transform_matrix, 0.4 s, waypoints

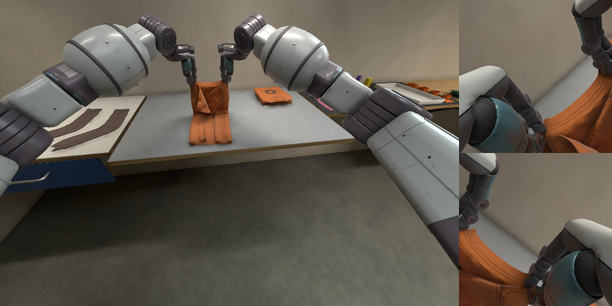R 1035 -109 999, 26 6 -96, 94 20 27, 0, tips 22 55 150, 31 69 154, 6 66 152. L 1043 58 998, 26 -6 -96, -93 27 -27, 0, tips 22 -53 152, 31 -70 155, 5 -64 153. Base. Head -8 42. Camera 263 -12 1227, 74 -11 -67, -14 -99 0
right matrix: -0.205 0.944 0.258 1.035 0.979 0.195 0.064 -0.109 0.010 0.266 -0.964 0.999; gripper: 0.000; thumb: 0.022 0.055 0.150; index: 0.031 0.069 0.154; middle: 0.006 0.066 0.152
left matrix: -0.276 -0.925 0.260 1.043 -0.961 0.272 -0.055 0.058 -0.020 -0.265 -0.964 0.998; gripper: 0.000; thumb: 0.022 -0.053 0.152; index: 0.031 -0.070 0.155; middle: 0.005 -0.064 0.153
base: 0.000 0.000 0.000
head: -0.142 0.733

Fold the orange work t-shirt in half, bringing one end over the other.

right matrix: -0.205 0.943 0.261 1.038 0.979 0.195 0.064 -0.109 0.010 0.269 -0.963 1.000; thumb: 0.024 0.071 0.143; index: 0.030 0.053 0.147; middle: 0.007 0.062 0.150
left matrix: -0.276 -0.925 0.261 1.046 -0.961 0.271 -0.055 0.058 -0.020 -0.266 -0.964 0.998; thumb: 0.025 -0.072 0.143; index: 0.029 -0.051 0.148; middle: 0.006 -0.061 0.151
base: -0.003 0.000 -0.002
head: -0.143 0.733
